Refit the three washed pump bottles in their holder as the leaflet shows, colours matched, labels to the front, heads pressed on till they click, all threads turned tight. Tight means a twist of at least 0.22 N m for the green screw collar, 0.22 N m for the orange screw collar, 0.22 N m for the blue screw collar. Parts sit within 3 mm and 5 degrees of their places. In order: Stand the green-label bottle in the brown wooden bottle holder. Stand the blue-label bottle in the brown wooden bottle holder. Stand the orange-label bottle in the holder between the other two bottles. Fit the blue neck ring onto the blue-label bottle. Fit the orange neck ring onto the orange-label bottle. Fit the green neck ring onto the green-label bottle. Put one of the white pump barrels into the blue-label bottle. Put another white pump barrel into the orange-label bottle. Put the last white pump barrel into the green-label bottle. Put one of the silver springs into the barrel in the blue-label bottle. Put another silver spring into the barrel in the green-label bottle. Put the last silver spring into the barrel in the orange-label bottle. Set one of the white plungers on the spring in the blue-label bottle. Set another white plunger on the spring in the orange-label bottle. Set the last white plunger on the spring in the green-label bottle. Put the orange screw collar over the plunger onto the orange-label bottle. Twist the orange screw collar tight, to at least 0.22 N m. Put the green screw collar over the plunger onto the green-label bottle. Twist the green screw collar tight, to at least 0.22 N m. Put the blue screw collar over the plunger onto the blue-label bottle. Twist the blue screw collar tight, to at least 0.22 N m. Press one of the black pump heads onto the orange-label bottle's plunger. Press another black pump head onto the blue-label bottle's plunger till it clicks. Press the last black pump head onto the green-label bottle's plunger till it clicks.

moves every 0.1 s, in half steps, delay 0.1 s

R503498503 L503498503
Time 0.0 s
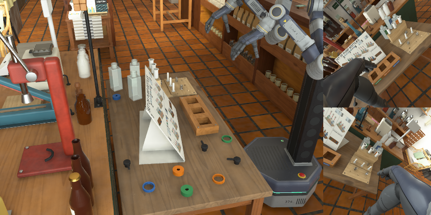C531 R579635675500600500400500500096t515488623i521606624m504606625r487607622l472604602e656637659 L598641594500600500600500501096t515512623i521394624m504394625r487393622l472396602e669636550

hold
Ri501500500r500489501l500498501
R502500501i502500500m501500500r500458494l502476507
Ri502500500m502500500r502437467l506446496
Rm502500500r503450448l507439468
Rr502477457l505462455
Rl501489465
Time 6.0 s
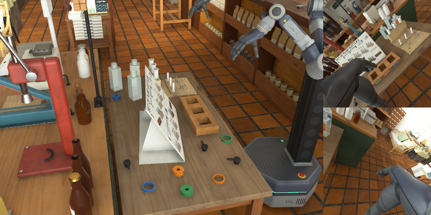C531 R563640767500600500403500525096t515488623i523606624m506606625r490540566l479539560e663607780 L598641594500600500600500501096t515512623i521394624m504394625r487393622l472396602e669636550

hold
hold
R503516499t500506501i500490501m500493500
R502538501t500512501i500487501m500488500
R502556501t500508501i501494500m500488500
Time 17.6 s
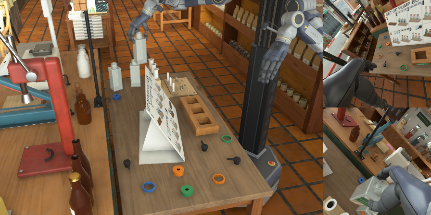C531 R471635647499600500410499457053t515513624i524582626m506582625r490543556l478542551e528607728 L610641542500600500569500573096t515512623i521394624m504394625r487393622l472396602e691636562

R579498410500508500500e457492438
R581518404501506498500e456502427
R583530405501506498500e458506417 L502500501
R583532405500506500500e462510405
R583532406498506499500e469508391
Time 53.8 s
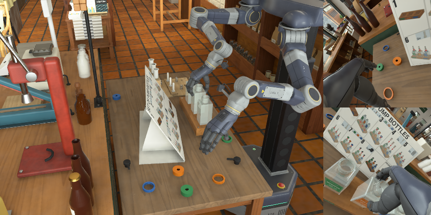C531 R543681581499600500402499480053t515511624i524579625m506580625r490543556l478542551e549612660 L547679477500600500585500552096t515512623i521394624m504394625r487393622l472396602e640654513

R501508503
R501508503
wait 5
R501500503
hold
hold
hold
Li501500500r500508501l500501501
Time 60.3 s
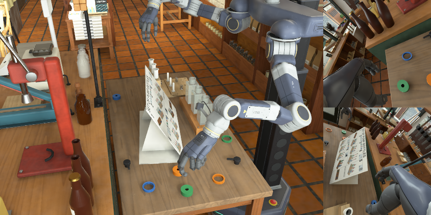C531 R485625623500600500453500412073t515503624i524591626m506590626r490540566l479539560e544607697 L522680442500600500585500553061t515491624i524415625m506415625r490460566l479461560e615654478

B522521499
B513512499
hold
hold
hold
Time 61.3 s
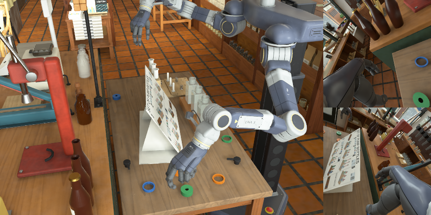C531 R477625612500600500452500412073t515503624i524591626m506590626r490540566l479539560e536607685 L514680431500600500585500553061t515491624i524415625m506415625r490460566l479461560e607654466

hold
hold
L486512514500510500500
L470526530500522500500
L456538546500532500500
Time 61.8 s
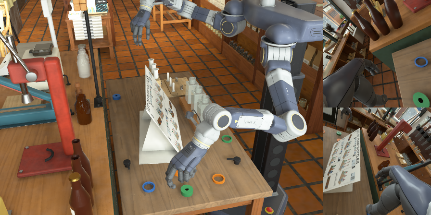C531 R477625612500600500452500412073t515503624i524591626m506590626r490540566l479539560e536607685 L513680432500600500587500550061t515491624i524415625m506415625r490460566l479461560e606654466

L443548558500540500500
L434556565500546500500
L430558570499550502500
L433556567499548502500e445498512
L441548557499542502500
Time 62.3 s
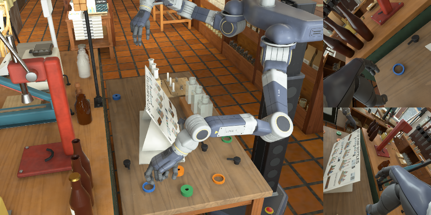C531 R477625612500600500452500412073t515503624i524591626m506590626r490540566l479539560e536607685 L498693446501600500598499518061t515491624i524415625m506415625r490460566l479461560e596657470

L457536544501532503500
L469526533502522501500
L485512518500512500500
hold
L502498501499500502500
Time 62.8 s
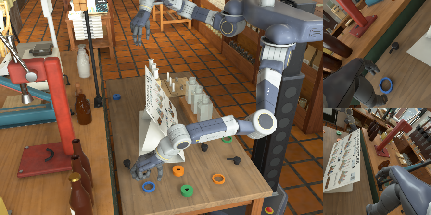C531 R477625612500600500452500412073t515503624i524591626m506590626r490540566l479539560e536607685 L485704459500600500599500485061t515491624i524415625m506415625r490460566l479461560e585656473

hold
L503500499e496492505
L502512501e495494507
L501524503
L501534503
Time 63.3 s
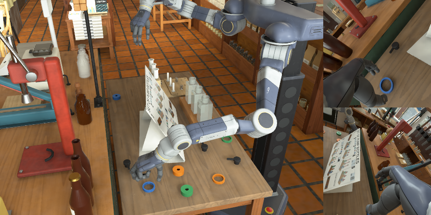C531 R477625612500600500452500412073t515503624i524591626m506590626r490540566l479539560e536606685 L484705459500600500599500485061t515491624i524415625m506415625r490460566l479461560e585655473

L502534501
L502530501
L502522501
L502510501
hold
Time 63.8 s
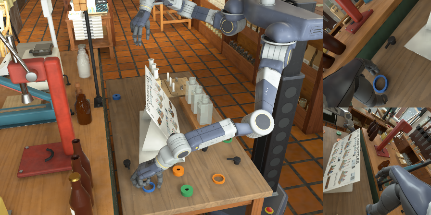C531 R477625612500600500452500412073t515503624i524591626m506590626r490540566l479539560e536607685 L484713459500600500599500485061t515491624i524415625m506415625r490460566l479461560e584658476

hold
hold
Lt500495500i500504500m500504500
Lt500488500i500512500m500512500
Lt500488500i500512500m500512500
Lt500496500i500501500m500501500
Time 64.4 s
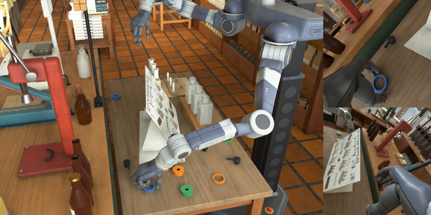C531 R477625612500600500452500412073t515503624i524591626m506590626r490540566l479539560e536607685 L484714459500600500599500485047t515484624i524423626m506422625r490460566l479461560e584658476

L502500501t500491498i500502499m500501499r500500498l500500498
Lt501486498i499505499m500504499r500500497l501500497
R501502503 Li499507499m500506499r500500497
R498512518 Lt501488498i499509499m500508499r500500497l501499497
R495524538 Lt501487498i499510499r500500497
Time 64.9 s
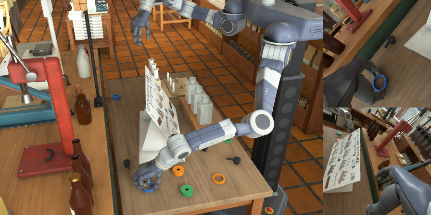C531 R477626613500600500453500412073t515503624i524591626m506590626r490540566l479539560e536607685 L484714459500600500599500485041t515480624i524423625m506424625r490460563l479461557e584658476

R490536558 Lr500500497l500500498
R485546571e525532524 L504496501i499509499m500507498r500500497l500500498
R486550576e526532522 L504480501500502500500
R487548572500502500500e522534516 L502458501t501486497r500499497l500499498
R490538558e519522513 L500430500500506500500
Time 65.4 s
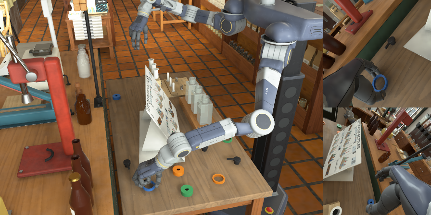C531 R473637630500600500452500412073t515503624i524591626m506590626r490540566l479539560e542615691 L485711459500600500599500484041t515481624i524425625m506425625r490460559l479460553e584658476

R493526542e512512509 L502408501500508500500
R496512522e504512501 L503388499500510500500i499508499r500499499l500499498
R501502504e497504497 L503374499502510501500
L502368501502512501500
L503370503500512500500r499499499
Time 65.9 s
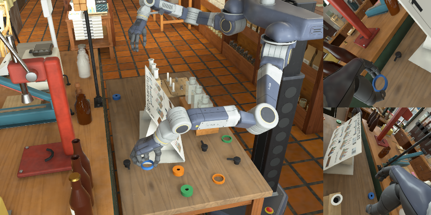C531 R471642638500600500452500412073t515503624i524591626m506590626r490540566l479539560e545619693 L484686459499600500597501477041t515481624i523425626m506425625r490459557l478458551e583648469

L502370511500512500500e473432480
L502374524501512498500e476430485
L506386549501514498500e477442492
L507402575500516500500e479458499
L509430599500516500500e482478504
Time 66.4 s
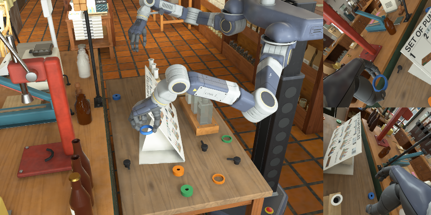C531 R471642637500600500452500412073t515503624i524591626m506590626r490540566l479539560e545619693 L485649467500600500593500464041t515481624i523425626m506425625r490458556l478458551e578631464

L511456617500514500500e483490507
L512480626500512500500
L513494628502512501500
L513500630503512499500
L511500629501512498500e464502523
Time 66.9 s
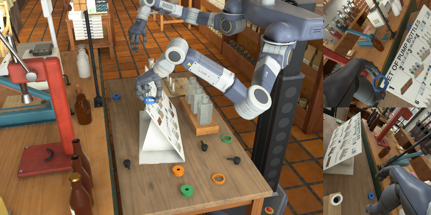C531 R471642638500600500452500412073t515503624i524591626m506590626r490540566l479539560e545619693 L488641500499600500588500452041t515481624i523425626m506425625r490458556l478458551e574630466

L511500629500512500500e461494524
L513500630502512501500e457498531
L513500628502512501500e453494536
L513500628500510500500
L511498627500510500500
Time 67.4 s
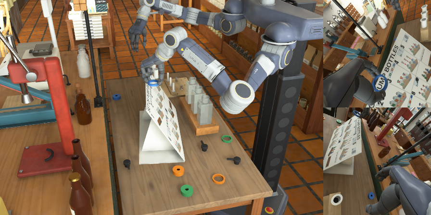C531 R471642638500600500452500412073t515503624i524591626m506590626r490540566l479539560e545619693 L490641533500600500583500444041t515481624i523425626m506425625r490458556l478458551e562629474

L511498627502512501500
L513500628502512501500e445484565
L513500628500512500500e448480568
L511498627500512500500e451482576
L511500627502510501500e455482584
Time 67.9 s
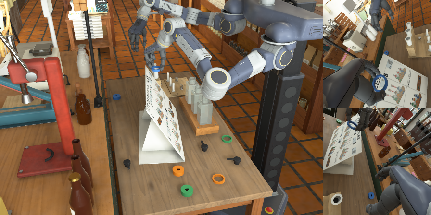C531 R471642638500600500452500412073t515503624i524591626m506590626r490540566l479539560e545619693 L493641573500600500575499434041t515481624i523425626m506425625r490458556l478458551e547625491

L513500624501510503500e461482586
L513500617501512503500e468488588
L510506597502510501500e479496575
L510516572502508501500e488502557
L509532541500506500500e495510530
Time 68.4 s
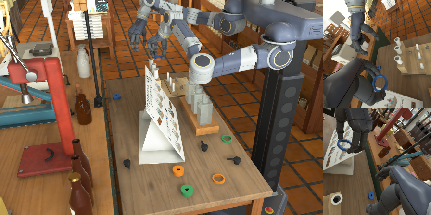C531 R471642638500600500452500412073t515503624i524591626m506590626r490540566l479539560e545619693 L495643604500600500568500427041t515481624i523425626m506425625r490458556l478458551e537620514

R503498497 L504538518502506501500
L501526504
L503508499
hold
hold
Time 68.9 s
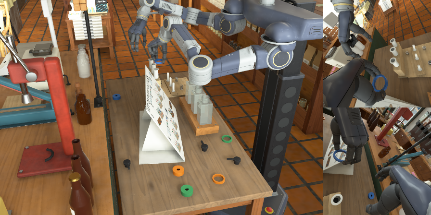C531 R471642638500600500452500412073t515503624i524591626m506590626r490540566l479539560e545619693 L496649609500600500566500425041t515481624i523425626m506425625r490458556l478458551e537623518

hold
hold
L502498494
R502498494
L504498495
hold
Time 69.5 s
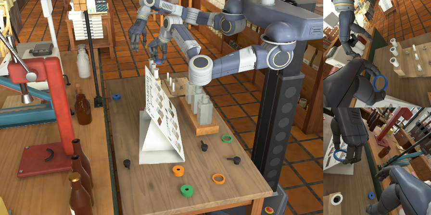C531 R471642638500600500452500413073t515503624i524591626m506590626r490540566l479539560e545619693 L496649608500600501566500425041t515481624i523425626m506425625r490458556l478458551e537624518

hold
hold
B497501500
B487503500
B473507501
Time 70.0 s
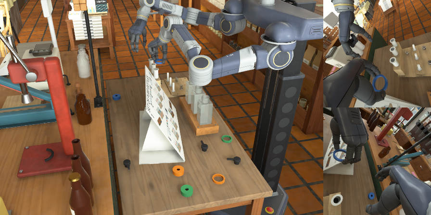C531 R471643637501600500452500412073t515503624i524591626m506590626r490540566l479539560e546619693 L496649608500600501566500425041t515481624i523425626m506425625r490458556l478458551e537624518

R513492498 L511494498499500502500 B460510501
B450513501
B445514501
B446514502
B452512502
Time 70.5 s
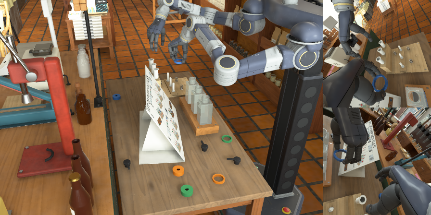C531 R499642635500600500452500412073t515503624i524591626m506590626r490540566l479539560e569619692 L524648606499600500566501425041t515481624i523425626m506425625r490458556l478458551e561623516

R492504499500500500500 B461510501
B474506500
R496502499 B489503500
hold
hold
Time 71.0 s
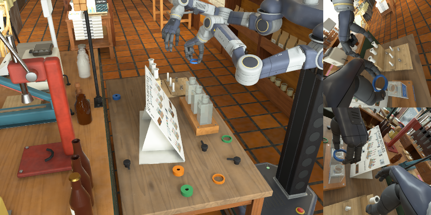C531 R514642634499600500452499412073t515503624i524591626m506590626r490540566l479539560e587619690 L539648605499600500566500425041t515481624i523425626m506425625r490458556l478458551e580624515

L499500497
hold
hold
hold
hold
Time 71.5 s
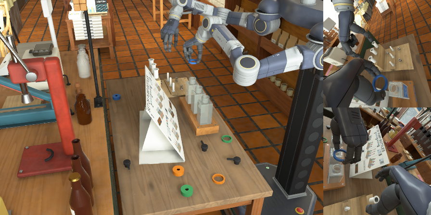C531 R513642634500600500452500412073t515503624i524591626m506590626r490540566l479539560e587619691 L538649605500600500566500425041t515481624i523425626m506425625r490458556l478458551e579623515

hold
hold
L504520499
L508540501
L506558500
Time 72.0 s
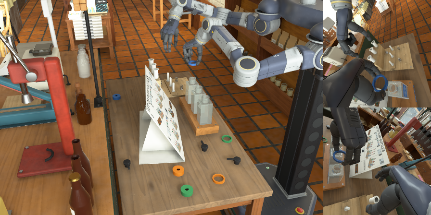C531 R513642634500600500452500412073t515503624i524591626m506590626r490540566l479539560e587619690 L538651605500600500566500425041t515481624i523425626m506425625r490458556l478458551e580625515

L504568499
L503562499
L503546499e506520496
L503524499
hold
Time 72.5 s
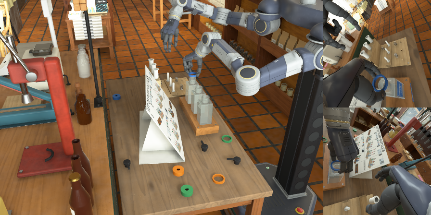C531 R513642634500600500452500412073t515503624i524591626m506590626r490540566l479539560e587619690 L539667606500600500566500425041t515481624i523425626m506425625r490458556l478458551e582633514

L503498497
hold
hold
L499500496503500499500
L498502495505500498500
L499502496
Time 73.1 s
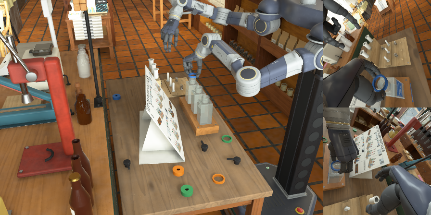C531 R513642634500600500452500412073t515503624i524591626m506590626r490540566l479539560e587619690 L538668605501600501566501425041t515481624i523425626m506425625r490458556l478458551e582634513

L503504497
L504506499
L503508499
L503510499
L503510499
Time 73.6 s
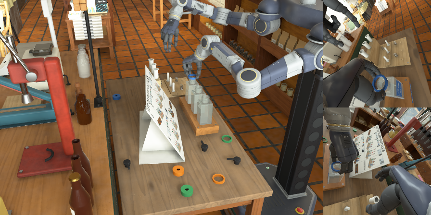C531 R513642634500600500452500412073t515503624i524591626m506590626r490540566l479539560e587619690 L538670605501600502566501425041t515481624i523425626m506425625r490458556l478458551e583636513

L503508499
L503508499
L503508499
L503508499
L503510497
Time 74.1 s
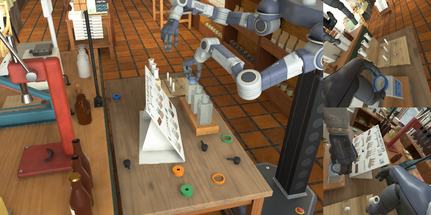C531 R513642634500600500452500412073t515503624i524591626m506590626r490540566l479539560e587619690 L538673605501600502566501425041t515481624i523425626m506425625r490458556l478458551e583637513

L503510497
L503508499
L503508499
L504508499
L503508499
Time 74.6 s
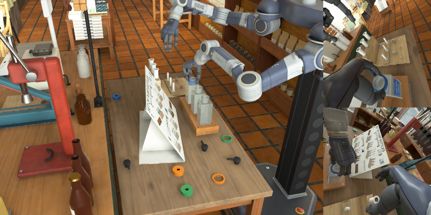C531 R513642634500600500452500412073t515503624i524591626m506590626r490540566l479539560e587619690 L538676605501600502566501425041t515481624i523425626m506425625r490458556l478458551e584639512

hold
hold
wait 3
L504500499
hold
hold
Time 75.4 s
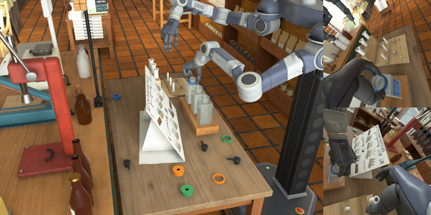C531 R513642634500600500452500412073t515503624i524591626m506590626r490540566l479539560e587619690 L538677605501600502566501425041t515481624i523425626m506425625r490458556l478458551e584640512

hold
Lt501493499i500504499m500503499
L503500499t499500500i500501500m500501500
Lt500501500i500498500m500499500
Lt500502500i500497500m500497500
Lt500503500i500496500m500496500
L503492499t500508500i500493500m500492500r500501502l500501501
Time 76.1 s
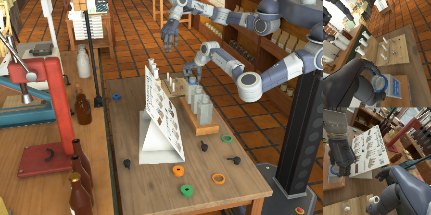C531 R513642634500600500452500412073t515503624i524591626m506590626r490540566l479539560e587619690 L538677605501600502566501425045t515483624i524423626m506423625r490458556l478458551e584640513

L503472499t500508500i500493500r501503503l501502505
L503448497r500501506l500501504e489468500
L503426491500498500500r500500504l501502504
L505414481r500500503l500501504
L506428460498498499500r500500502l501501504
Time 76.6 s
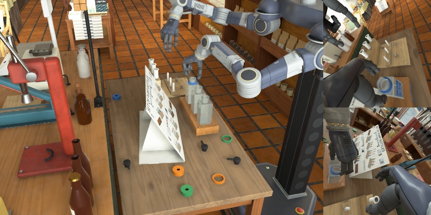C531 R513642634500600500452500412073t515503624i524591626m506590626r490540566l479539560e587619690 L538667605501600502567501426061t515491624i524415626m506416625r490460561l478460555e583634512

L508454437498496499500r500500502
L510486412500496500500r500500502e523504430
L513512392500496500500r500500502l500500501e539522414
L516528380500496500500r500500502e553536411
L514534378e565542415
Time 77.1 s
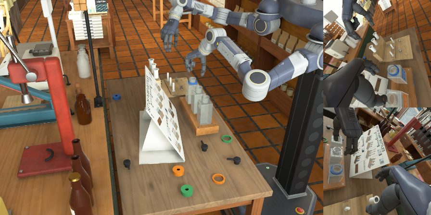C531 R513642634500600500452500412073t515503624i524591626m506590626r490540566l479539560e587619690 L540658585501600502569501428062t515492624i524415626m506416625r490460565l479461559e587633497

L514534378498496499500e571538421
L516534378498496499500e576534430
L516536378498496499500e582534438
L514534378e585532448
L514534378500498500500e584528456
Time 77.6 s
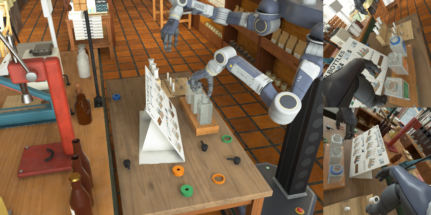C531 R513642634500600500452500412073t515503624i524591626m506590626r490540566l479539560e587619690 L544667551500600501572501431062t515492624i524415626m506416625r490460566l479461560e608644475

L514534378500496500500e581524465
L514534378498496499500e575522474
L514534378498496499500e568518482
L514534379498496499500e562514486
L514534379e554510492
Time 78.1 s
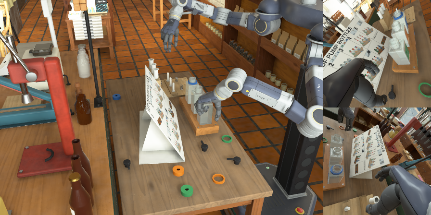C531 R513642634500600500452500412073t515503624i524591626m506590626r490540566l479539560e587619690 L547677517500600501574501433062t515492624i524415626m506416625r490460566l479461560e631651466

L514534378500496500500e545506493
L514536378500496500500e536504494
L513536381497496501500e525502496
L513538388e516500497
L511552410498496499500e508506503
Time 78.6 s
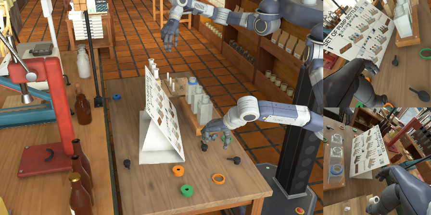C531 R513642634500600500452500412073t515503624i524591626m506590626r490540566l479539560e587619690 L551687483500600501577501436062t515492624i524415626m506416625r490460566l479461560e644653465

L508564437e501512509
L504562465e498516512
L502550488499498502500e498516510
L503528499
hold
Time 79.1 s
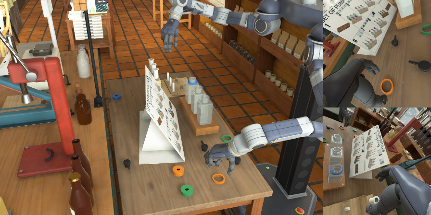C531 R513642634500600500452500412073t515503624i524591626m506590626r490540566l479539560e587619690 L552703468500600501578501437062t515492624i524415626m506416625r490460566l479461560e645656467

L502500501498500499500
hold
hold
L500510500
L501524498
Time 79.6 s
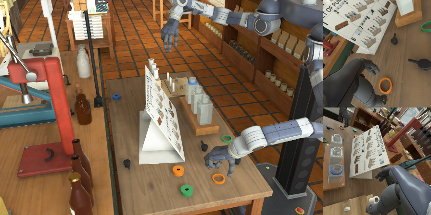C531 R513642634500600500452500412073t515503624i524591626m506590626r490540566l479539560e587619690 L552704468500600500578500438062t515492624i524415626m506416625r490460566l479461560e645657467

L503534499
L502536501
L502530501
L502522501
hold
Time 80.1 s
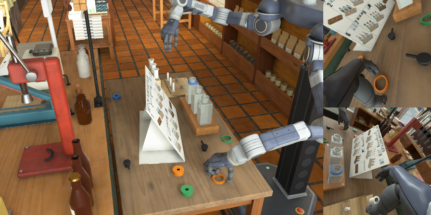C531 R513642634500600500452500412073t515503624i524591626m506590626r490540566l479539560e587619690 L552713468500600500578500438062t515492624i524415626m506416625r490460566l479461560e644660469

L502502501
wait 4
L501500503m500499500
hold
hold
Lm501499501
Li500501500
L500500500
Lt500491500i500508500m500508500
Lt500488500i500512500m500512500
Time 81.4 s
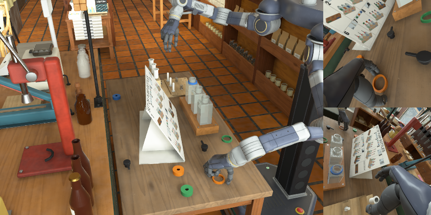C531 R513642634500600500452500412073t515503624i524591626m506590626r490540566l479539560e587619690 L552714468500600500578500438061t515491624i524416626m507416625r490460566l479461560e644660470

Lt500493500i500507500m500508500
Lt500496499m500503499
Lt501491499i500503499m499503499r500500497l500499498
Lt501486498i499506499m499506499l501500497
Li499507499m500506499r500500497l501499497
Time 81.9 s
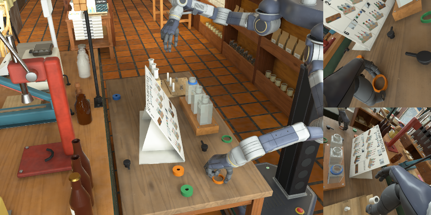C531 R513642634500600500452500412073t515503624i524591626m506590626r490540566l479539560e587619690 L552714468500600500578500438043t515481624i524424625m506424625r490460564l478461558e644660470

Lt501487498i499509499m500507499r500500497l501499497
Lt501486498m500508498r500500497
Lr500500497l500500498
L502490501r500500497l500500498
L504472501
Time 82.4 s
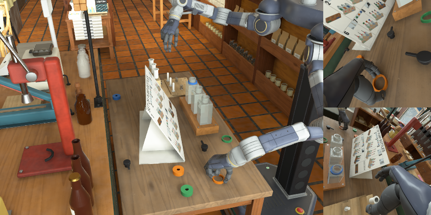C531 R513642634500600500452500412073t515503624i524591626m506590626r490540566l479539560e587619690 L552714468500600500578500438041t515481624i524425625m506425625r490460560l479460554e644660470

L501446509m500506499r500499498l500499498
L501422520e502474482
L500414542e503472480
L497418573t500488498i500506499r500499499l500499498
L494428598t500490498m500505499
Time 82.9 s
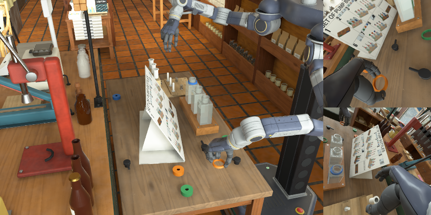C531 R513642634500600500452500412073t515503624i524591626m506590626r490540566l479539560e587619690 L552696475500600500578500438041t515481624i524425625m506425625r490459557l478459552e646656466

L494442612r499499499
L493454621t500488498r499499499e470492500
L492456623t501486498i499507499m500506498e460488500
L493456621t501485497r500499499e448486503
L495456621m500507498e438484507
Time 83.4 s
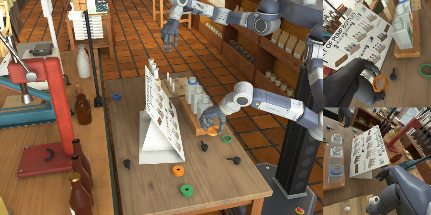C531 R513642634500600500452500412073t515503624i524591626m506590626r490540566l479539560e587619690 L549683503500600500578500438041t514481624i524425625m506425625r490458556l478458550e639653466

L495456621e429482513
L493456621e420478520
L493456621e411472528
L493456621e408468537
L495456621e406464549
